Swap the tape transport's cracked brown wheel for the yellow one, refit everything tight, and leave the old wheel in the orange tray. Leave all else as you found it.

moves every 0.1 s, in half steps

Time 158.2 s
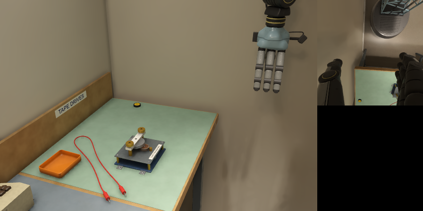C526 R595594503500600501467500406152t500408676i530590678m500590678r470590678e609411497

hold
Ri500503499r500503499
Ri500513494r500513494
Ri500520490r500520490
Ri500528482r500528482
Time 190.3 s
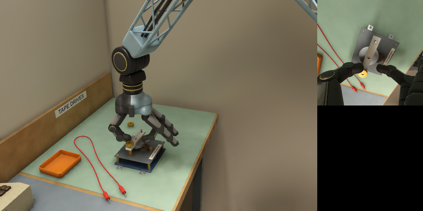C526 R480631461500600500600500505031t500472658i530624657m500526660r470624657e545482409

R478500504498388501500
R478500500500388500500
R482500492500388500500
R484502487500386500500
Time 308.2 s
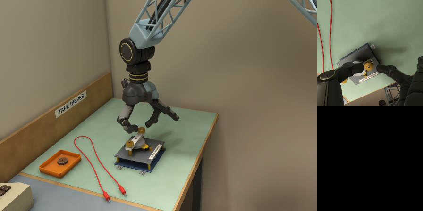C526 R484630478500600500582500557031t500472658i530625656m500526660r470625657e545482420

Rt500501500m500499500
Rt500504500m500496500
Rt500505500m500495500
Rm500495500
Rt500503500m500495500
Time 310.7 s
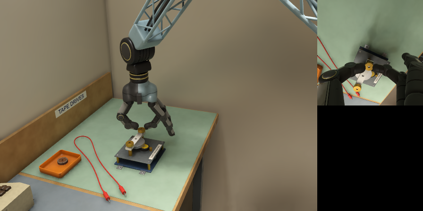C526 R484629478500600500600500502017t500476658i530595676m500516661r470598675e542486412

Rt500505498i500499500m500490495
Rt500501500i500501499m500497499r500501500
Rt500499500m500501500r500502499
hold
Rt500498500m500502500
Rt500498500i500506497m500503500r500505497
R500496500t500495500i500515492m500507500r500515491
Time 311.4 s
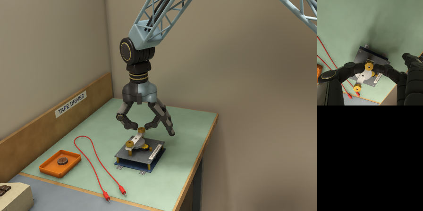C526 R484630478500600500600500502021t500474658i530599674m500519661r470601674e542486412

R500482500t500496500i500517490m500507499r500516490
R500462500t500498500i500516490m500505499r500516489
R500434500t500501500i500514490r500512490
R500410500i500511492r500509492
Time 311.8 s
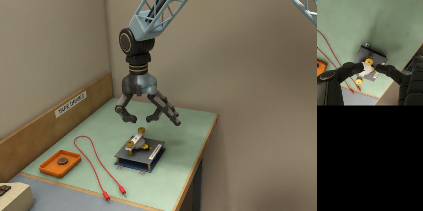C526 R484620478500600500600500502029t500472658i530619662m500524660r470619661e545482411

R500392500i500508494r500506495
R500392500r500504497
R500412500
R500438500500500500500i500501498
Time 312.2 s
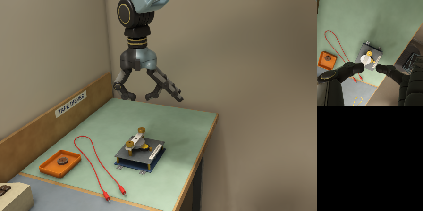C526 R484601478500600500600500502028t500473658i530623659m500525660r470625657e554473408

R500470500i500502498
Ri500503497
R500502500
hold
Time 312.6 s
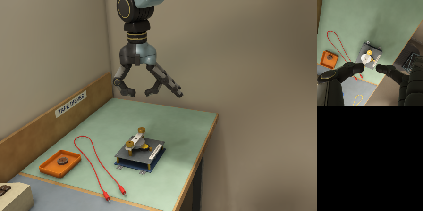C526 R484598478500600500600500502028t500473658i530622659m500525660r470625657e556472408

hold
R500502500500498500500
R500516500500488500500t500498500m500502500
R500536500500476500500
R501562502500458500500
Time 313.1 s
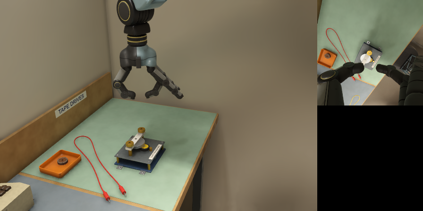C526 R484602478500600500599500510030t500472658i530622659m500526660r470625657e555473409

R501580502500442500500
R501594502500436500500
R501596502500440500500
R500580500500460500500
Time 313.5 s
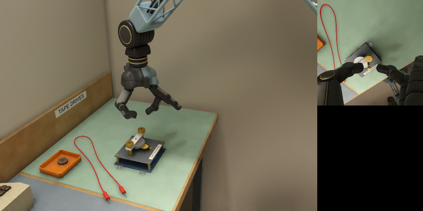C526 R484619478500600500587499549032t500471658i530622659m500526660r470625657e549478416

R500558500500480500500
R500538500
R502528499500498500500
R500516500
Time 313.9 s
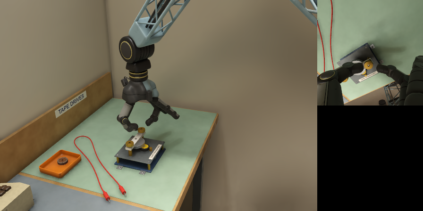C526 R484629478501600500582499557032t500471658i530622659m500526660r470625657e545482419

hold
hold
hold
Rt500505500i500503498m500496500
Rt500506500m500495500
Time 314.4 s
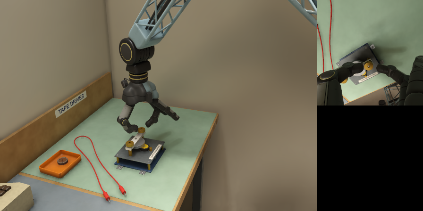C526 R484629478501600500582499557031t500472658i530623659m500526660r470625657e545483419

Rm500495500
Rt500504500m500495500
Rt500498500m500495500
Rt500498499m500495500
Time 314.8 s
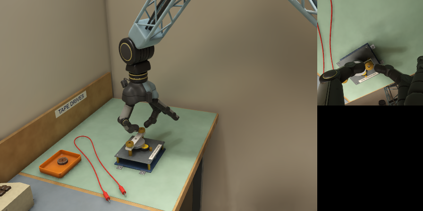C526 R484629478501600500582499557021t500476659i530624657m500520660r470625657e545483419

R503502501500502500500m500495500
R500500500500504500500m500495499
R500500500500514500500m500495500
R499498498501526502500m500495500
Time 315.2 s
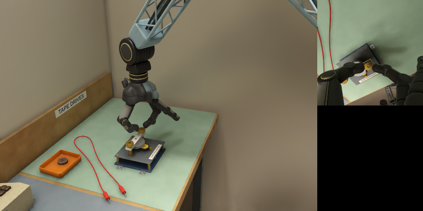C526 R484629478501600500584499554018t500474658i530625657m500515660r470625657e545483419

R499500498501536502500t500503499i500499501m500497498r500499501
R499500498500538500500t500506499i500494505m500494496r500495504
R499502498500538500500t500508497i500493506m500490493r500493506
R499500498500538500500i500492506m500488493r500493506
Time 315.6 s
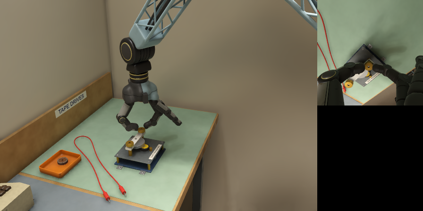C526 R484629478500600500595500531018t500475658i530620660m500516661r470621660e544484416

R501500497500538500500i500492506r500492506
R500500500500538500500i500492506r500492506
R499500498500538500500i500492505r500492506
R499500498500538500500i500492505r500492505
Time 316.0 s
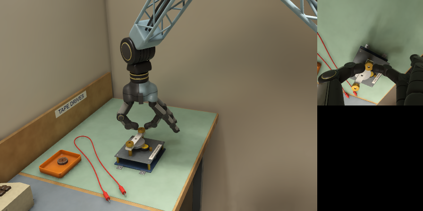C526 R484630478500600500600500505017t500476658i530611667m500516661r470612667e542486413

R497500499500538500500i500492505r500492505
R497500499500538500500i500492505m500488494r500493504
R500500500500492500500i500492505r500493504
Ri500491504r500494503
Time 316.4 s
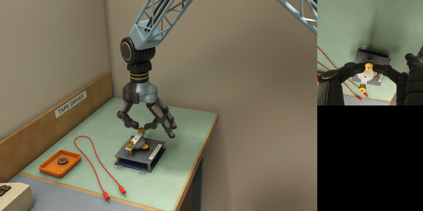C526 R484629478500600500599500488018t500476658i530602673m500516661r470603672e541487411

hold
Ri500495502m500488493r500496502
Rr500496502
Rt500505498m500491496r500498501
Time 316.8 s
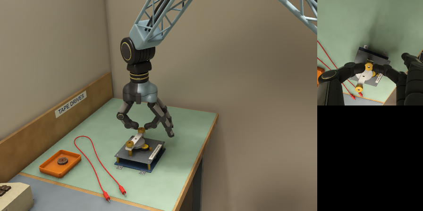C526 R484629478500600500600500495017t500476658i530595676m500516661r470597676e541486411

Rt500501499i500501500m500497499r500501500
Rt500499500m500501500r500502499
Rr500502499
Rt500498500m500502500
Rt500498500i500505497m500503500r500505497
R500496500t500495500i500516491m500508499r500515491
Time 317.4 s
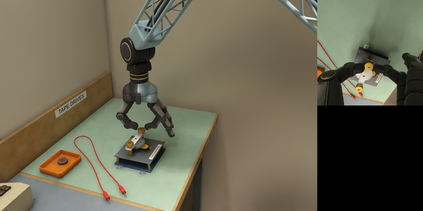C526 R484630478500600500600500495021t500474658i530598675m500518661r470601674e541486411

R500482500t500496500i500519489r500516490
R500462500t500498500i500519488r500516489
R501434502t500501500i500514489r500513490
R501410502t500502500i500510492
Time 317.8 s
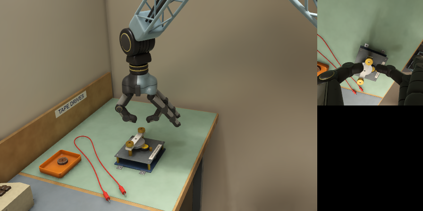C526 R484620478500600500600500495030t500472658i530619661m500525660r470620661e544483410

R500392500r500506495
R500392500
R499412498i500501499
R500440500r500501499
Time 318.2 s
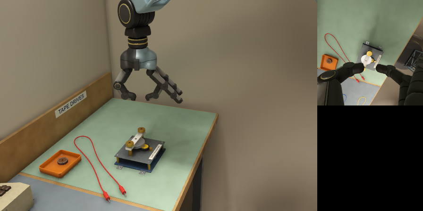C526 R484601478500600500600500495029t500473658i530624657m500525660r470624658e553474407

R500470500
hold
hold
hold
